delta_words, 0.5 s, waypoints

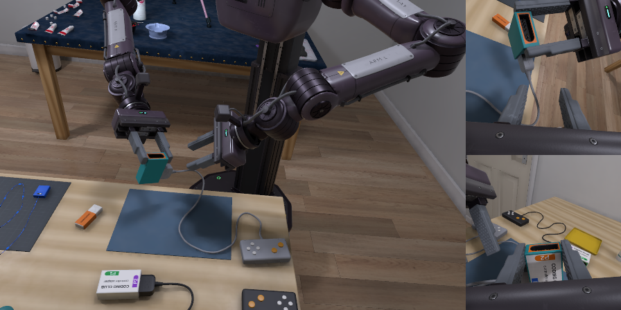R -114 421 534, 48 23 -85, -80 -28 -53, 44. L -39 441 573, -75 64 19, -7 -35 93, 42. Camera 570, 6 60 80, 99 -11 0

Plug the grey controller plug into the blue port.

R left 4 down 7 near 16 tipaway 19 cw 8 tipleft 2 close 10 L left 3 up 3 away 4 tipnear 20 ccw 4 tipright 1
